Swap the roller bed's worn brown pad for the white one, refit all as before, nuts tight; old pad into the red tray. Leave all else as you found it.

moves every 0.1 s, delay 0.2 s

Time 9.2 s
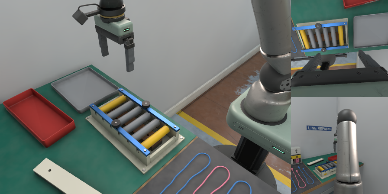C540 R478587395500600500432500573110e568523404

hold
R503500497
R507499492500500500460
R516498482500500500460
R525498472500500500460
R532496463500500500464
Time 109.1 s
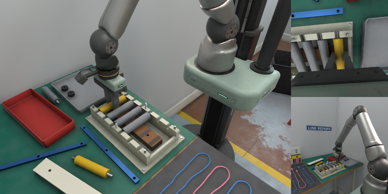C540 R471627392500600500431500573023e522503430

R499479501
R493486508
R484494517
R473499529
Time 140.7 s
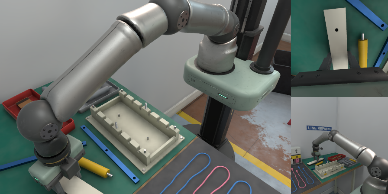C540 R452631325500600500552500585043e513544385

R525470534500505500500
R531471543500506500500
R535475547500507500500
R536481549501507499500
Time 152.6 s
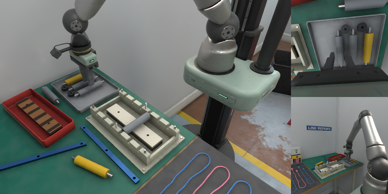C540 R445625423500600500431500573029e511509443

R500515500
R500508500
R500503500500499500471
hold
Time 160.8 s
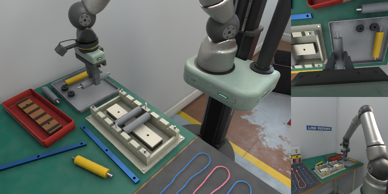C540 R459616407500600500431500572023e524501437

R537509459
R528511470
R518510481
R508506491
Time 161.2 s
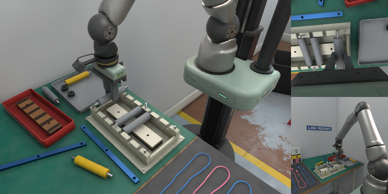C540 R476620387500600500431500572023e528500429

hold
hold
R499500500500501500500
hold
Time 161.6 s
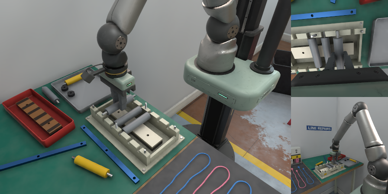C540 R478621385500600500431500572023e528501428

hold
R500503500
R500507500
R500511500
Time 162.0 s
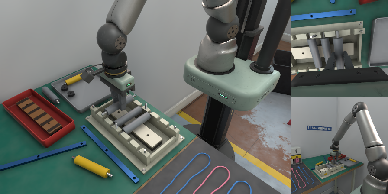C540 R478622385500600500431500573023e528501427

R500513500
R501511500
R500507500
hold
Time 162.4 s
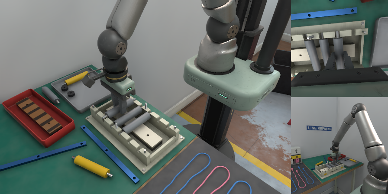C540 R478627385500600500431500573023e525503426

R500501500500500500510
R500500501500500500506
hold
R500496500
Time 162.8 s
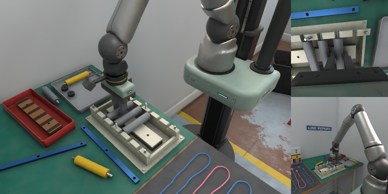C540 R478628385500600500431500573031e525503425

R500491500
R500485500
R499482501
R494488506
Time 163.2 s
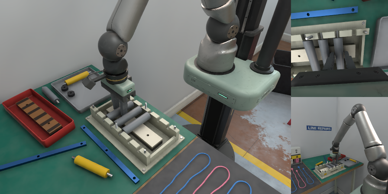C540 R478625385500600500431500573029e527502427

R487495514
R476501526
R466503537e483505517
R461505542
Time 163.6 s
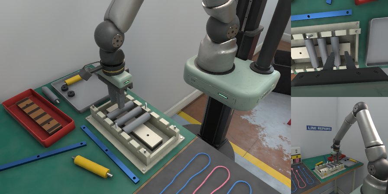C540 R474621389500600500431500573029e526501430

R460505544
R459505544
R458504545
R459503544
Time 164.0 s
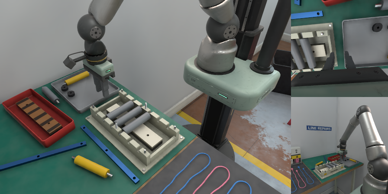C540 R455623411500600500431500573029e517505439

R460503543
R461503543
R463502540
R472501530
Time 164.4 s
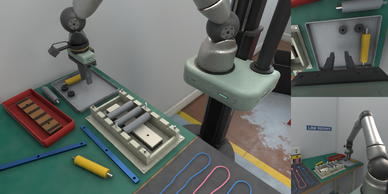C540 R439624428500600500431500573029e507511447

R483501518
R492500508
hold
hold
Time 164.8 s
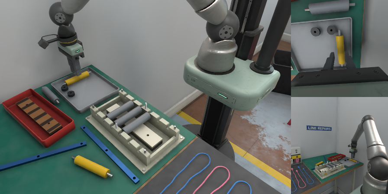C540 R429625440500600500431500573029e503516451

hold
R501511499
R501521498500499500500
R500522498
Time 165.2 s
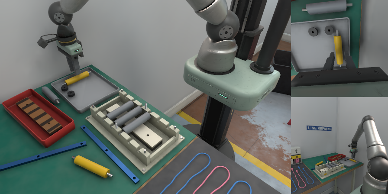C540 R428625440500600500431500573029e502516451

R500516499
R500508500
R501503500500500500471
hold
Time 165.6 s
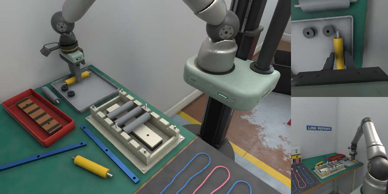C540 R429634440500600500431500572029e499520451

hold
hold
R500499500
R500495500
R500489500
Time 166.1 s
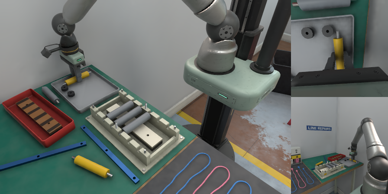C540 R429634440500600500431500572023e499519451

R500480500
R501473499
R507472492
R514476483
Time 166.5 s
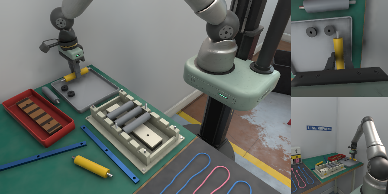C540 R429624439500600500431500572023e503516451

R526485471
R536493462
R540498456
R540499456
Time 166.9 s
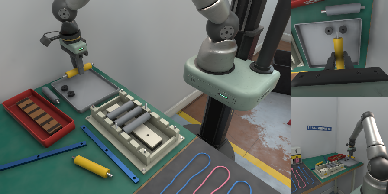C540 R440619427500600500431500572023e512508446

R541500456
R541500456e518490486
R540500456e517492487
R538501459
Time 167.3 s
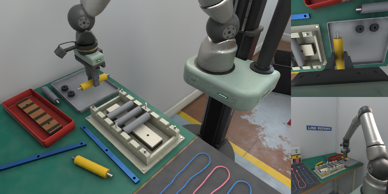C540 R458619407500600500431500572023e521502438

R530505467
R519509479
R509507490
hold
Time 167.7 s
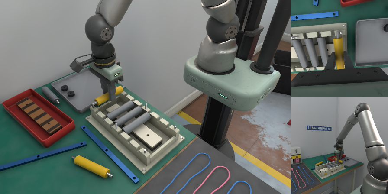C540 R471621392500600500431500572023e525501432

hold
hold
R500503500500501500500
R500508500
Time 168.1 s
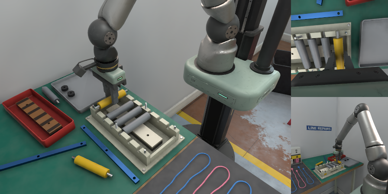C540 R471621392500600500431500572023e525501431

R500512500
R500513500
R500510500
R500506500
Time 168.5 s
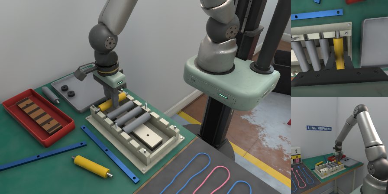C540 R471626392500600500431500573023e522503430

R500503500
R500501500500500500510
R500500500500500500506
hold
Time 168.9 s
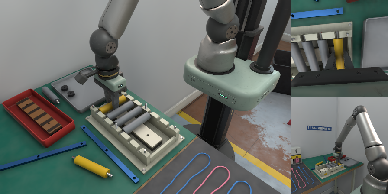C540 R471628392500600500431500573033e521504430

hold
R500499500
R500495500
R500490500
R500485500
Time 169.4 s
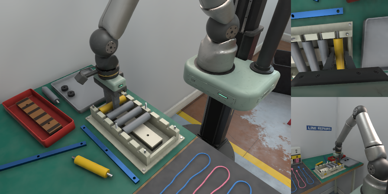C540 R471627392500600500431500573029e522504430

R498482501500501500500
R489486504500508500500
R477493508500517500500
R461500513500528500500
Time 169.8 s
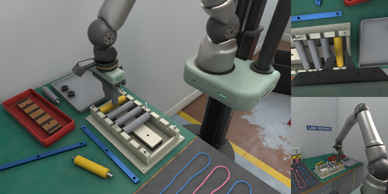C540 R469620393500600500435500576029e525501432

R449503518500537500500
R443505519500540500500
R442507519500541500500
R443509520500541501500
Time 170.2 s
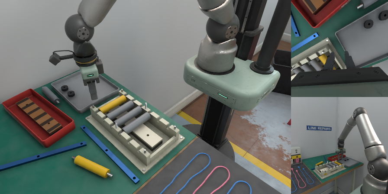C540 R449621400500600500482500598029e515508430

R443509520500541501500
R443507519500541501500
R445506519500540500500
R457504515500532500500
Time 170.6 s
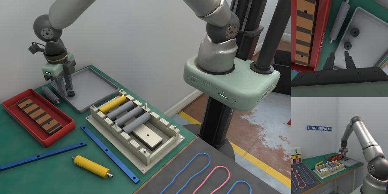C540 R423625409500600500544500590029e501523427

R470503510500521501500
R485501504500511501500
R496500501500503501500
hold
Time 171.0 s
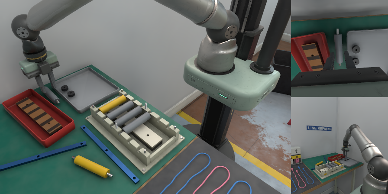C540 R409626414501600500573500569029e492534426

R500500500
hold
hold
R501510501
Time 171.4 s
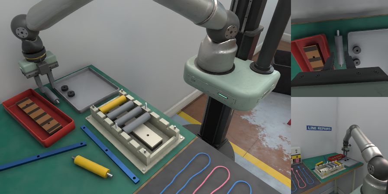C540 R409626414500600500573500569029e492534426

R501521501
R500522501
R499515500
R500508500
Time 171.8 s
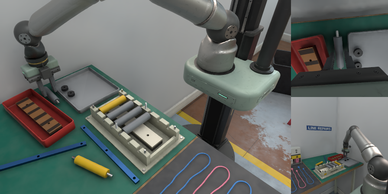C540 R409633415500600500572500569029e491536426

R500503500500500500471
hold
hold
hold
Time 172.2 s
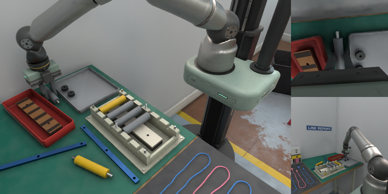C540 R409635415500600500572500569023e490538426

R500499500
R500493500
R500484499
R503471498500498500500
R508461496500495500500
R519458490500491500500
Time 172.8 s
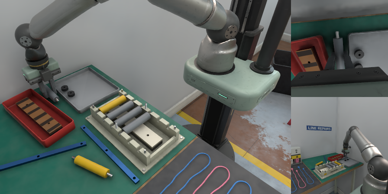C540 R409630414500600500572500569023e492534426

R530463483500486500500
R541475477500480499500e530465501
R548487474500476499500
R551495472500474500500
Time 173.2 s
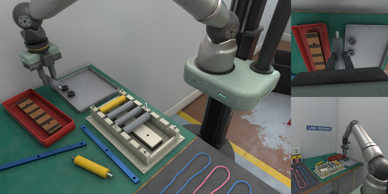C540 R420613409499600500559501581023e504519426

R552499470500474500500
R553500470500474499500
R553500471500474499500
R552500471500474500500
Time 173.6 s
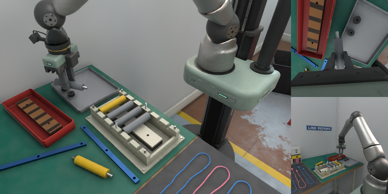C540 R442611395499600500523500597023e518508425

R552500471500474500500
R553499470500474499500
R553499471501474499500
R552501471500474500500
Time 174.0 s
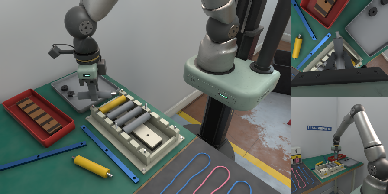C540 R466611382500600500482500598023e529501424

R551503472500475500500
R545512475500478500500
R538521479500481500500
R526522485500487499500
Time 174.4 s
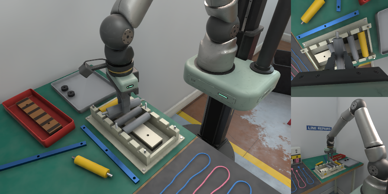C540 R491614368499600500442499582023e536499422

R516517491500492499500
R507509496
hold
hold
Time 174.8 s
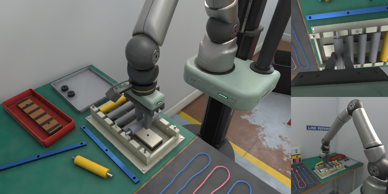C540 R499621363500600500431500572023e535501418

hold
R500504500
R500508500
R500511499
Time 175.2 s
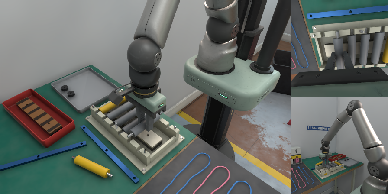C540 R499622363500600500431500573023e535501417

R500512500
R500511500
R499507500
R500503500
